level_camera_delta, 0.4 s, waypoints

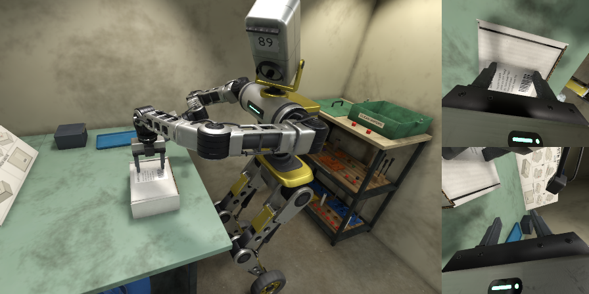R -243 454 800, -87 37 -32, -35 -93 -12, 60. L -229 518 671, -2 100 0, 94 2 35, 76. Base. Camera 599, 4 52 85, 100 -7 0

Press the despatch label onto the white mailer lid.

R500501500 L507469490501500501501 B500500500
